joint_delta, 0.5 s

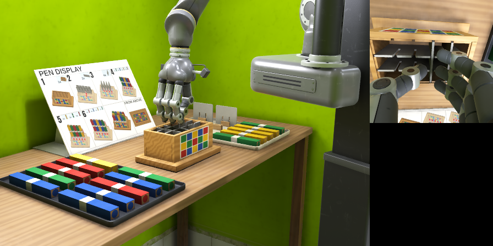R joints 10 37 36 124 -43 33 -69, 460 180 137, -2 8 -100, -37 93 9, 13, tips 0 -19 176, 30 17 178, 0 17 178, -30 17 178. Torso joints 836. Base. Camera -644 863 433, 82 -53 -24, -54 -84 0

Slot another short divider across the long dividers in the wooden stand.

R612515499445493561348501t500499500i500500500m500500500r500500500
